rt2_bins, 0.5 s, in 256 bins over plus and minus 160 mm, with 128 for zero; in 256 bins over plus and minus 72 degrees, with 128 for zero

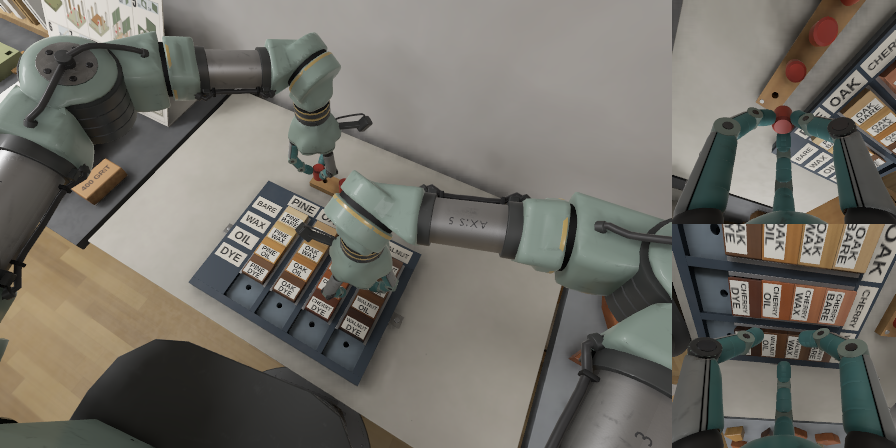R 401 -78 87, 0 1 -100, 84 -55 0, 44, tips 0 -35 146, 24 14 145, -25 14 145. L 601 74 85, 0 0 -100, -55 -83 0, 20, tips 0 17 146, 17 -10 146, -15 -9 146. Base. Camera 212 -118 655, 43 17 -88, 34 -94 -2

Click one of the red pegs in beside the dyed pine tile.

0 166 72 128 128 128 77 205 128 136 126 122 124 126 134 125 126 50 142 131 128 128 165 247 128 124 124 123 132 123 132 132 124 128 128 128
